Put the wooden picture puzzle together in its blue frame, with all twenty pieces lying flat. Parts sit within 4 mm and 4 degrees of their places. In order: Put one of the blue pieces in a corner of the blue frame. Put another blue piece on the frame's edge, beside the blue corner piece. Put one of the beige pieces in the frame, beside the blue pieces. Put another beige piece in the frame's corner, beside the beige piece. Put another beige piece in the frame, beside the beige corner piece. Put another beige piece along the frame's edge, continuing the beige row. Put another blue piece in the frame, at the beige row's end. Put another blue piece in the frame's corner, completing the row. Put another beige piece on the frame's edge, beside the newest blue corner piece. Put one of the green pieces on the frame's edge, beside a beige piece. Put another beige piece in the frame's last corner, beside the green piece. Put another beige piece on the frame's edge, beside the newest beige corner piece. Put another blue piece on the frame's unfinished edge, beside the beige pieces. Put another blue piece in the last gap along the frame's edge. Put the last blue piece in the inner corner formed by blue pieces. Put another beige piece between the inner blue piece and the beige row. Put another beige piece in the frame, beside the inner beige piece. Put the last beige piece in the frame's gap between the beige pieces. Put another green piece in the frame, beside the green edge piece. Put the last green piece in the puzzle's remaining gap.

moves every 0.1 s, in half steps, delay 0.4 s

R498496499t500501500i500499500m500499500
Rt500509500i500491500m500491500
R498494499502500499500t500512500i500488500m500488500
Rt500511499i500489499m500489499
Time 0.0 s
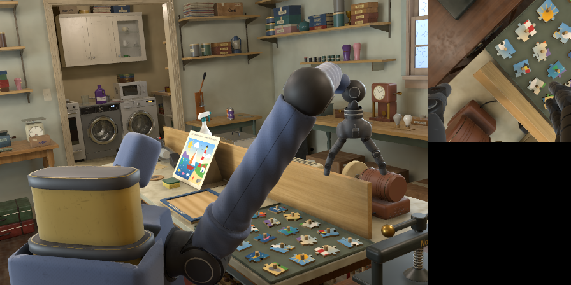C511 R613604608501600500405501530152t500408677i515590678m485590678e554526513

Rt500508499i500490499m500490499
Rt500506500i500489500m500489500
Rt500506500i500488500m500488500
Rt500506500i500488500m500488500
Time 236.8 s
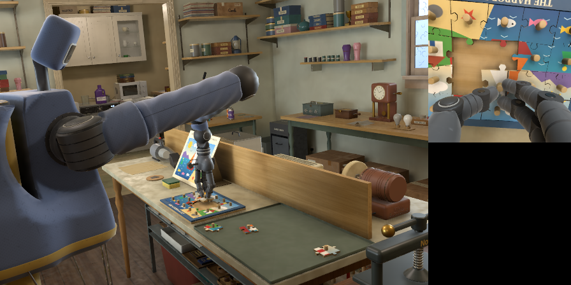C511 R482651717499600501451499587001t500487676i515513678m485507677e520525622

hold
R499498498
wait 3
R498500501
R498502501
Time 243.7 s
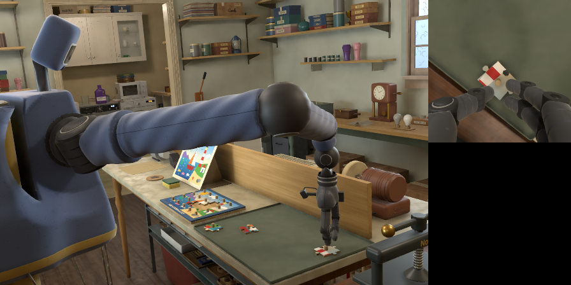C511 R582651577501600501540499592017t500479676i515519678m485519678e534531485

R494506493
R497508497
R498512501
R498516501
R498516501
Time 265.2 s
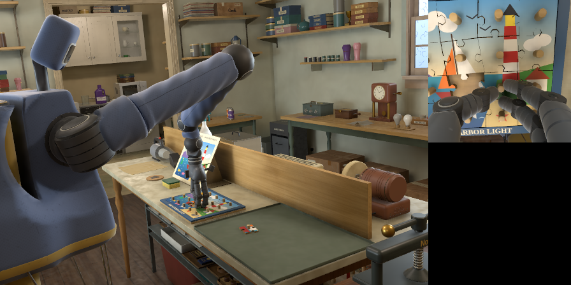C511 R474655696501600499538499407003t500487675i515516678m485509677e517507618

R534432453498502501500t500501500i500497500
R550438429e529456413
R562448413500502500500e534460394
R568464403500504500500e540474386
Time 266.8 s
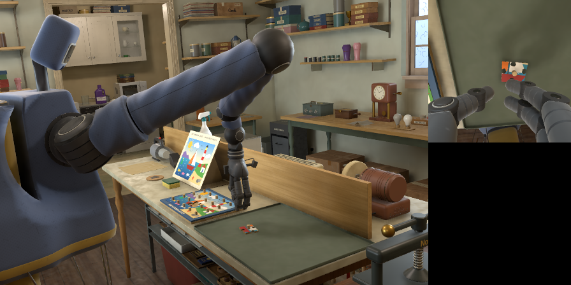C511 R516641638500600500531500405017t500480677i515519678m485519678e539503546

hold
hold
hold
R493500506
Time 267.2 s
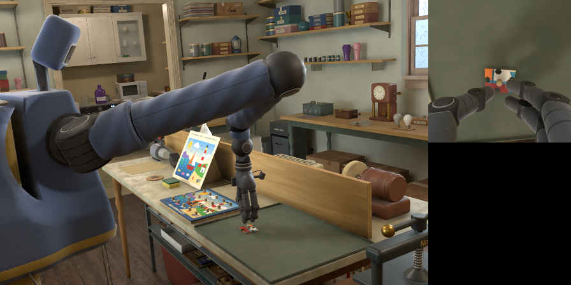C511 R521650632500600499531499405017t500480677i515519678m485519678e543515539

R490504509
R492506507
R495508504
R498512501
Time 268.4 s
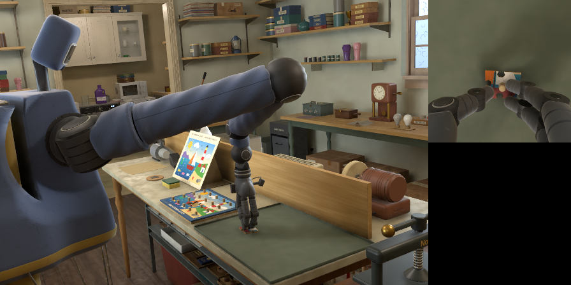C511 R520656634500600499531499405017t500480677i515519678m485519678e544519543

Rt500505500m500495500
Rt500505500m500495500
R498500499t500505500m500495500
Rt500501500m500499500
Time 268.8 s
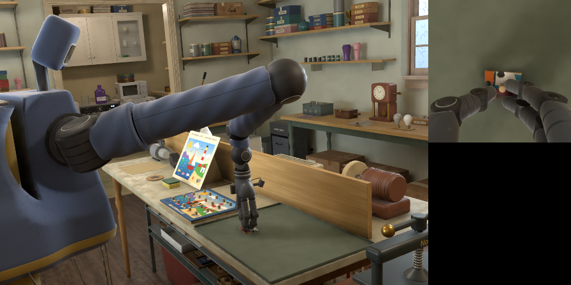C511 R520657634500600499531499405010t500484677i515517678m485515678e544520543

Rt500502498i500497499m500499498
Rt500503498i500496499m500499498
Rt500504498i500495499m500498499
R498494501i500496499m500498500
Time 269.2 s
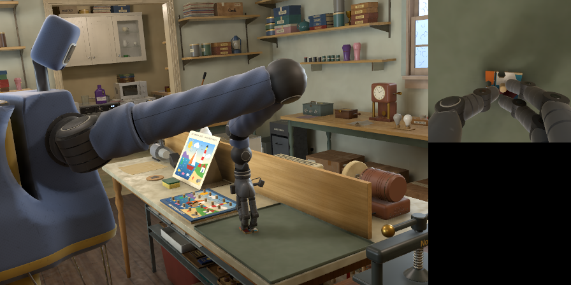C511 R520657634500600499531499405003t500489677i515519678m485509678e544520542

R498488501
R496480501
R496474499
R498472499
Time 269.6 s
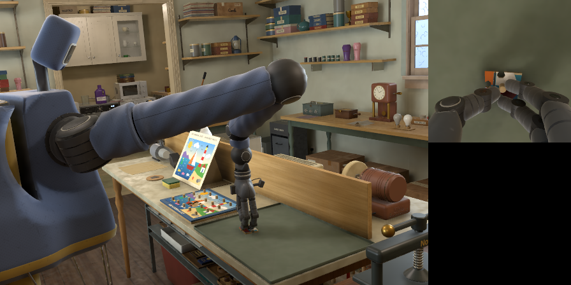C511 R520657634500600499531499405000t500490675i515517678m485507676e544520542

R498474501
R498482501
R496490501
R496494501
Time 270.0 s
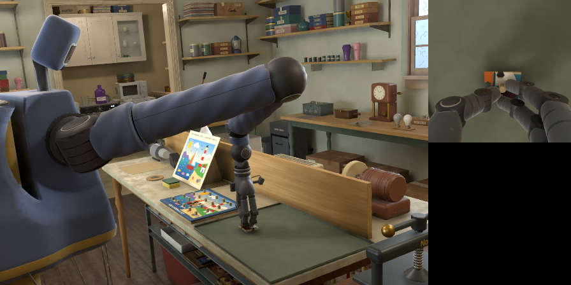C511 R520654634500600499531499405000t500490675i515517678m485506677e544518541

hold
R498496501
hold
R496494501
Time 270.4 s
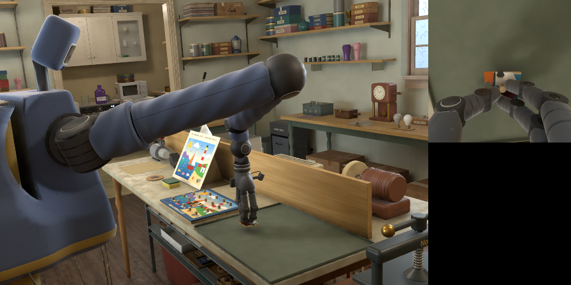C511 R520650633500600499531499405000t500490675i515517678m485506677e543516541

R493480504e497488503
R489462512e492474509
R476446532
R461440553498498501500
R446446574498496501500
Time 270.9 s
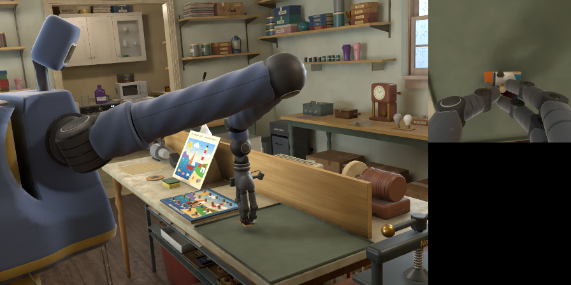C511 R519649634500600499531499405000t500490675i515517678m485506677e543516541

R434458590500494500500e483476599
R428474598500494500500e480480610
R427486600500494500500e477490615
R427494600500492500500e474500614
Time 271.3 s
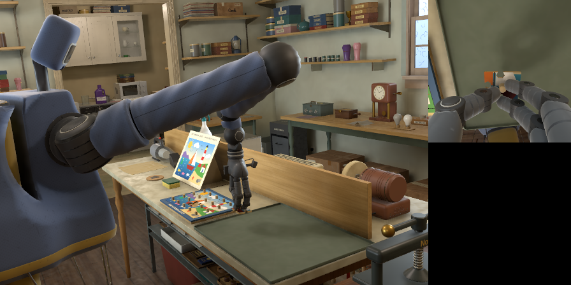C511 R513638643500600499532499405000t500490675i515517678m485506677e541509547

R428498598500492500500e470504611
R426500598500492500500e467508609
R425506601500492500500e463512611
R429516600502494499500e458520608
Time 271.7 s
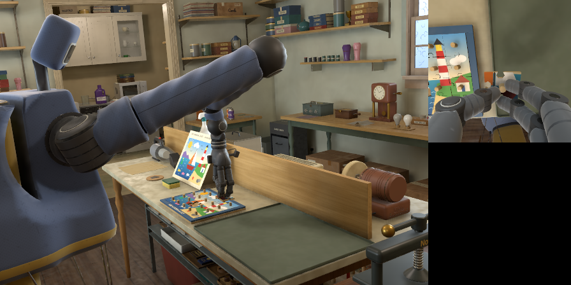C511 R498633665500600498537498407000t500490675i515517678m485506677e536504571

R430524597502494499500e457526602
R436534587e459536595
R444542574502496499500e465540581
R460548555e474542562
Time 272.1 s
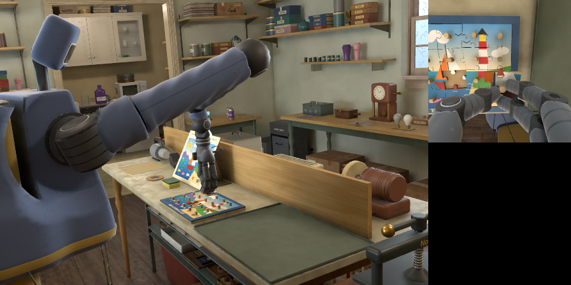C511 R482635687500600497542497409000t500490675i515517678m485506677e528504598

R471548537e482540545
R485540519
R492528509
R497514503
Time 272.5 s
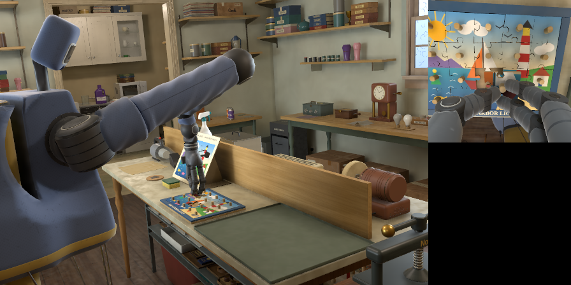C511 R470643705501600497545497411000t500490675i515517678m485506677e518510619

hold
hold
hold
R498498499501500502500t500502500i500496499
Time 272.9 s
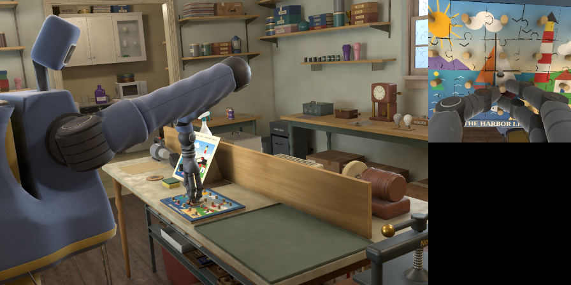C511 R467652709501600498545498411000t500490675i515517678m485506677e515517627

R499500498
R499502498
R498502501
R496502501
R496502501
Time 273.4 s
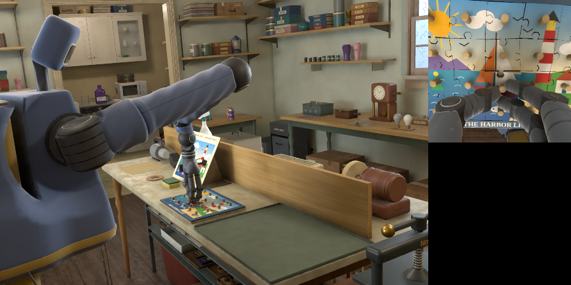C511 R467652709500600498545498411000t500490676i515517678m485506677e515518626

R498504501
R498504501
R498504501
R498506501
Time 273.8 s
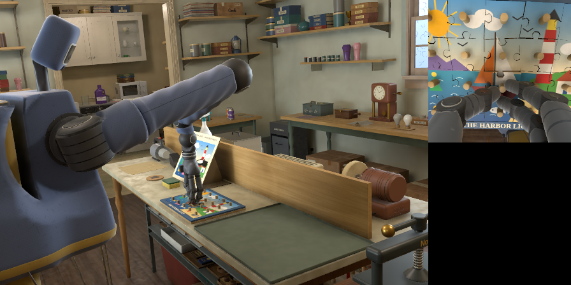C511 R467653709500600498545499411000t500490676i515517678m485506677e516519626

hold
hold
R498498499
hold
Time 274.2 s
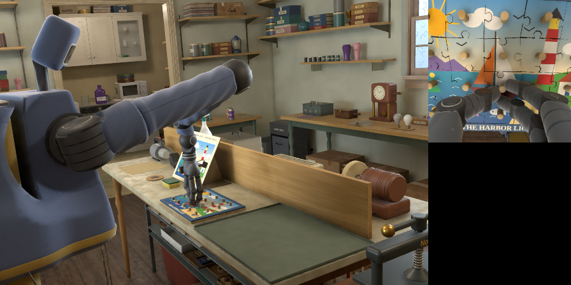C511 R467654709500600498545499411000t500490676i515517678m485506677e516519627

hold
R496502501
R496504501
R498504499t500501500i500498500
R498506499t500499500i500501500m500501500
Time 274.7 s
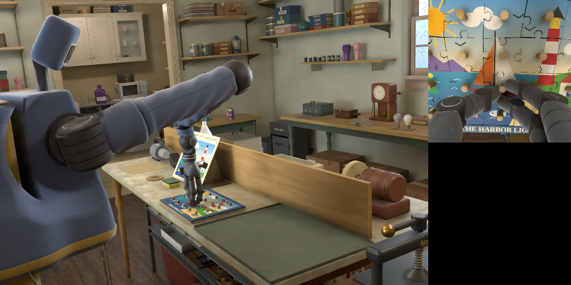C511 R467655709500600498545499411000t500490676i515517678m485506677e516520627

R498504499t500497500i500502500m500502500
R498502499t500495500i500504500m500504500
R498498501t500494501i500505500m500505500
R498490501t500489502i500508501m500510501
R496474499t500489501
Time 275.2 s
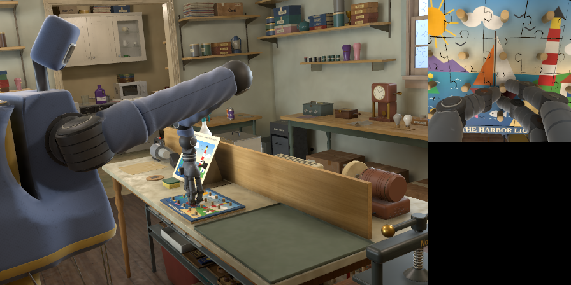C511 R467655709500600499545499411000t500490676i515518678m485506677e516520627

R496456495t500493500i500503500m500508501
R503436480t500490500i500509500m500513501
R507426460t500490500m500513500
R514426433i500505500m500510500e525446435
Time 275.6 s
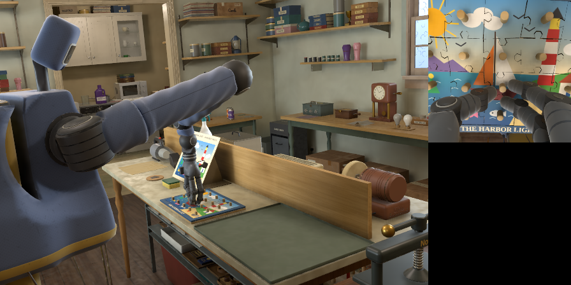C511 R467654709500600498545499411014t500482677i515524678m485514677e516520627

R520432411i500499500e534448415
R522442402t500499500i500498500e538460408
R520456405i500499500e535474413
R516468418e526480426
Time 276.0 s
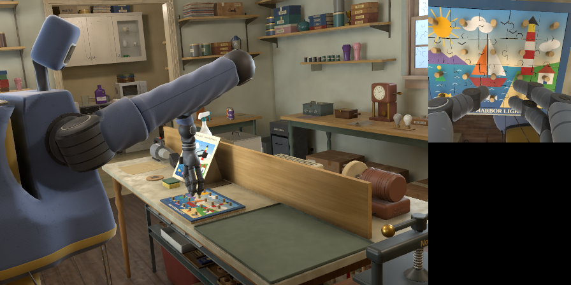C511 R468640703500600499545499411037t500470677i515532678m485527678e518512620

R512474434e520482438
R507480452
R504486470
R500492485
